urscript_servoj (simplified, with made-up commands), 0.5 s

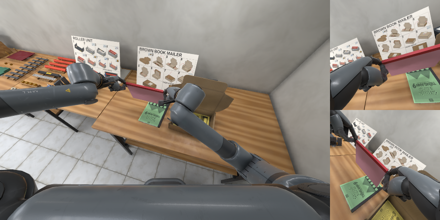R joints 19 24 -43 131 5 -90 55, 484 -19 202, 8 18 -98, 99 10 10, 0, tips 35 78 95, 29 109 121, 6 40 65, -13 37 60. L joints 64 93 -81 130 53 -41 76, 547 225 210, -3 -22 -97, -100 0 3, 0, tips 35 -78 94, 29 -110 120, 6 -40 65, -13 -37 59. Torso joints 701. Base. Head 0 54. Camera 124 -1 646, 59 0 -81, 0 -100 0
right: servoj([0.3258, 0.4234, -0.7545, 2.2843, 0.0798, -1.5681, 0.9580])
right: rq_move(255)
right: set_thumb([0.035, 0.078, 0.095])
right: set_index([0.029, 0.109, 0.121])
right: set_middle([0.006, 0.040, 0.065])
right: set_ring([-0.013, 0.037, 0.060])
left: servoj([1.1154, 1.6209, -1.4076, 2.2665, 0.9241, -0.7120, 1.3332])
left: rq_move(255)
left: set_thumb([0.035, -0.078, 0.094])
left: set_index([0.029, -0.110, 0.120])
left: set_middle([0.006, -0.040, 0.065])
left: set_ring([-0.013, -0.037, 0.059])
set_torso([0.701])
set_base([0.000, 0.000, 0.0000])
set_head([-0.0012, 0.9439])

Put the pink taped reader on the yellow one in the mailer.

right: servoj([0.3360, 0.4239, -0.7558, 2.2808, 0.1090, -1.5408, 0.9313])
right: set_index([0.031, 0.122, 0.115])
left: servoj([1.1212, 1.6124, -1.4108, 2.2697, 0.9507, -0.6834, 1.2779])
left: set_thumb([0.035, -0.077, 0.094])
left: set_index([0.029, -0.102, 0.123])
left: set_middle([0.006, -0.041, 0.065])
left: set_ring([-0.013, -0.037, 0.060])
set_base([-0.072, 0.009, -0.2542])
